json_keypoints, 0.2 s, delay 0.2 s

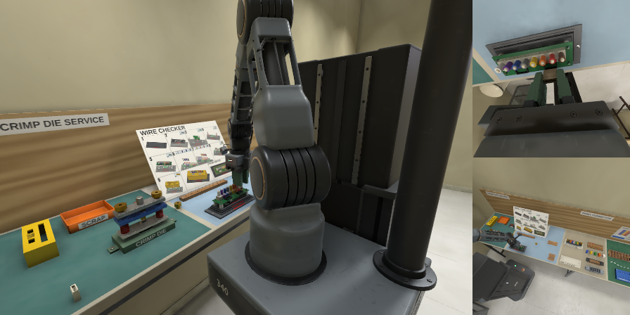R -104 -321 88, 0 -1 -100, -99 -14 1, 21. Base. Camera 362 225 366, -61 -75 -26, -77 64 -3
{"arm": {"points": [-103.6, -319.2, 207.7, -83.8, -317.8, 87.5, -124.6, -323.5, 87.8]}, "base": [0.0, 0.0, 0.000]}

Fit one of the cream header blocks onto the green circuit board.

{"arm": {"points": [-103.4, -318.0, 183.5, -86.6, -317.6, 63.3, -121.7, -322.4, 63.7]}}
